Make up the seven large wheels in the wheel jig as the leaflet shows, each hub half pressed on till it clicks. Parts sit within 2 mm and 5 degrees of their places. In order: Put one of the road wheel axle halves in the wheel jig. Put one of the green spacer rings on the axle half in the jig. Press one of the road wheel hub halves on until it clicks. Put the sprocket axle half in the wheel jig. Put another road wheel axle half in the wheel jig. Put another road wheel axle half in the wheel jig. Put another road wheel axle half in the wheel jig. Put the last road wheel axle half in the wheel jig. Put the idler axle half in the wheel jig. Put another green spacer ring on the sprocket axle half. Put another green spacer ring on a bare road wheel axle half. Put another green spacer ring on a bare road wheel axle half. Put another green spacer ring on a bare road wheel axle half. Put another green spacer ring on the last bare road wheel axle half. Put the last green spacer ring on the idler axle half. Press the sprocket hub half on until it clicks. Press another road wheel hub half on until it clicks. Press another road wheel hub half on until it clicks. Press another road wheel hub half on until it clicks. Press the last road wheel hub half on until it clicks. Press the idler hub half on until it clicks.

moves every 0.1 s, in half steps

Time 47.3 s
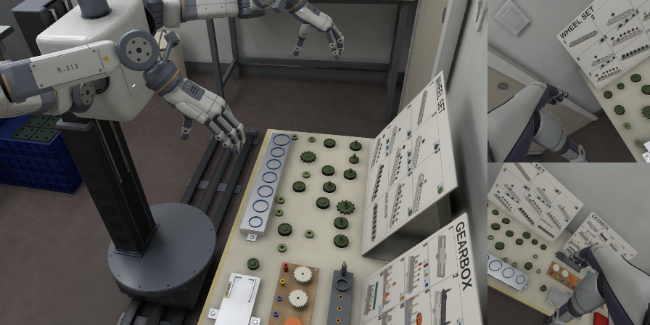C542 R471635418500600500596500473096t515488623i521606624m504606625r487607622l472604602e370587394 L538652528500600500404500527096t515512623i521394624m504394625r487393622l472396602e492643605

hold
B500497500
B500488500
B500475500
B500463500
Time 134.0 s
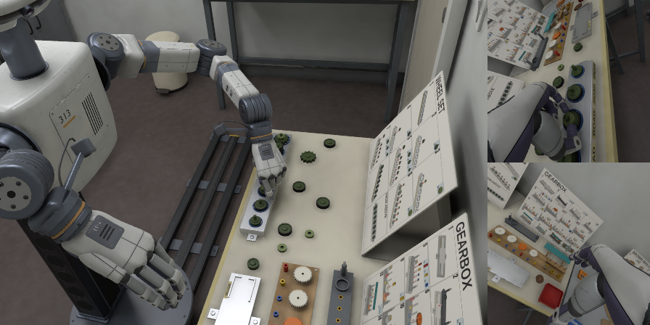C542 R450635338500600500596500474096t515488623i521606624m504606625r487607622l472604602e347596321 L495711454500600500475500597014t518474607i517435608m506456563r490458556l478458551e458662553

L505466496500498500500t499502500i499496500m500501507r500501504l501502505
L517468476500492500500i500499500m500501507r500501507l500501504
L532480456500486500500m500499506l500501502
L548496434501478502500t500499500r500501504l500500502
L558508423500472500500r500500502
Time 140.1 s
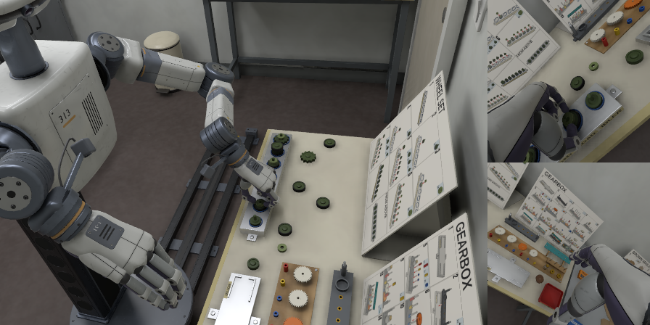C542 R450635338500600500596500474096t515488623i521606624m504606625r487607622l472604602e347596321 L491711441500600500410500543014t518473607i517434608m507455563r490457556l478459551e462673534

L505480491t499503500m500500506r500500504l500502505
L512472474i500498500m500500506r500501504
L519474448m500500506
L525482428m500501505r500503504l501500502
L530492416r500502504e525492419
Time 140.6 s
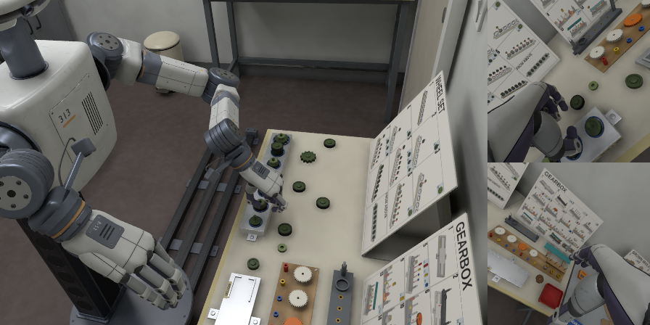C542 R450635338500600500596500474096t515488623i521606624m504606625r487607622l472604602e347596321 L496706429500600500410500543016t517475607i517431608m507457573r490460563l479461556e466672524

L533504413m500500502l500500502
L534514414r500500502l500500502
L528522426r500500502
L520532446l501500502
L511528468
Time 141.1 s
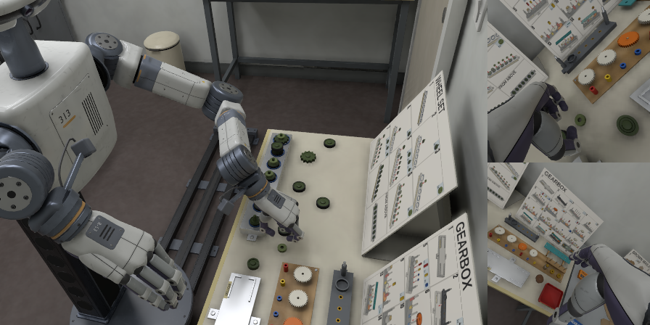C542 R450635338500600500596500474096t515488623i521606624m504606625r487607622l472604602e347596321 L503711410500600501410499543017t517475607i517431608m507456574r490460566l479461559e469672504

L504516489
hold
hold
L500500500
L500508500
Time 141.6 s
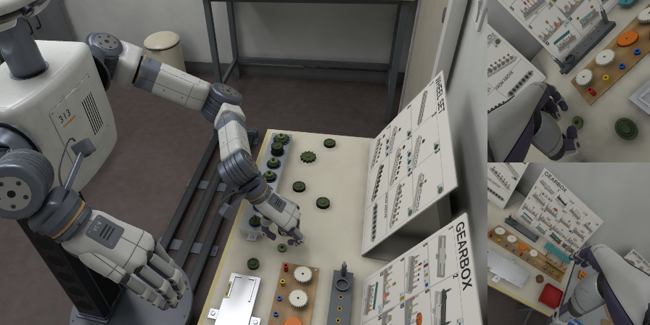C542 R450635338500600500596500474096t515488623i521606624m504606625r487607622l472604602e347596321 L504712410500600500410500543017t517475607i517431608m507456574r490460566l479461559e468673503

L500520500
L500530500
L500532500
L500528500
L500520500
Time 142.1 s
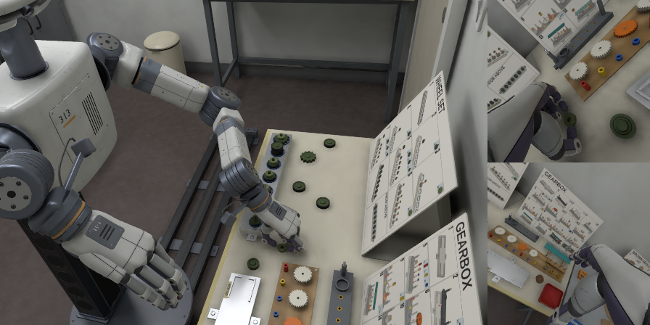C542 R450635338500600500596500474096t515488623i521606624m504606625r487607622l472604602e347596321 L504719410500600500410500543017t517475607i517431608m507456574r490460566l479461559e466675503

L500510500t500495500i500505500
L500504500
Li500505500
Li500505500
L500502500t500501500i500501500
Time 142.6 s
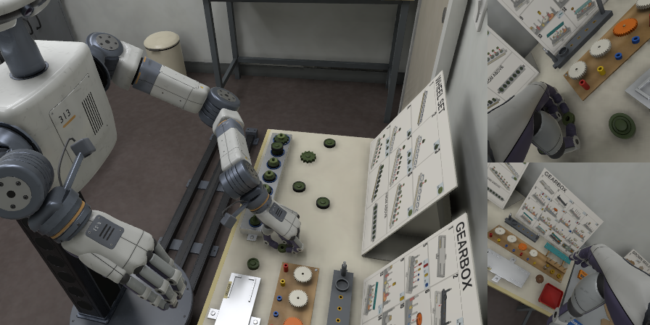C542 R450635338500600500596500474096t515488623i521606624m504606625r487607622l472604602e347596321 L504720410500600500410500543009t517471607i518437608m507456574r490460566l479461559e466676503

Lt500501499i500501499r500500499
Lt500498498i500503498m500500497r500500497l500500498
Lt500495498i501505498
L500492500m500500497r500500497l501500497
L498476501t501495498i501506498m500500497r500500497e509486505
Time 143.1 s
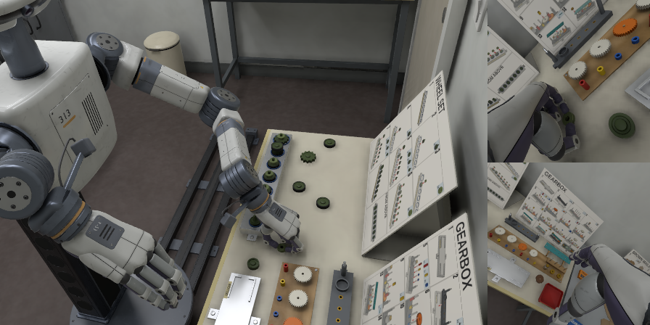C542 R450635338500600500596500474096t515488623i521606624m504606625r487607622l472604602e347596321 L503719410500600500410500543008t517470606i518437607m507456570r490460563l479461557e466676503

L489456514i501507498m500500497r500500497l501500498e512480516
L472438534m500500497r500500497l500500498
L453438554m500500497r500500497l500500498
L439454570
L440478569t499495498m500500497r500499498l500499498
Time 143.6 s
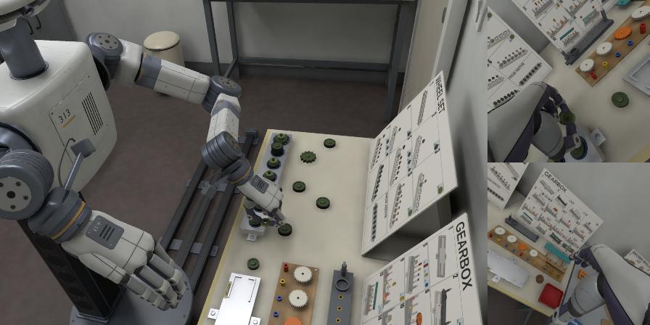C542 R450635338500600500596500474096t515488623i521606624m504606625r487607622l472604602e347596321 L493706422501600500410501543008t519469606i518437608m507456566r490460559l479460554e467673513

L457496552
L475504530
L488504512i501507496m500499498r499499499l500499499
hold
hold
Lr500499499l500499499
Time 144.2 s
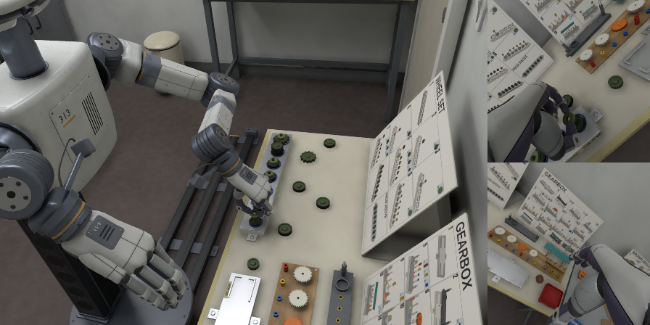C542 R450635338500600500596500474096t515488623i521606624m504606625r487607622l472604602e347596321 L488706427500600500410500543008t518469606i518437608m507455562r490459557l478459552e466674520

L501502502
L501506502
L501512502r500499499e499500507
L501520502e499500507
L501522502
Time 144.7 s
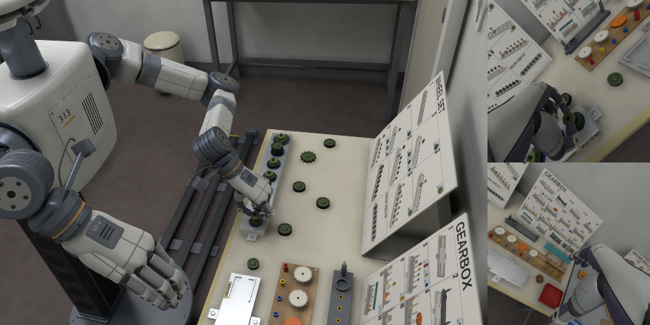C542 R450635338500600500596500474096t515488623i521606624m504606625r487607622l472604602e347596321 L488709428500600500410500543008t518469606i518437608m507455562r490458556l478458551e465674521

L500520500
L500514500
hold
hold
hold
Lt500498499i501504498
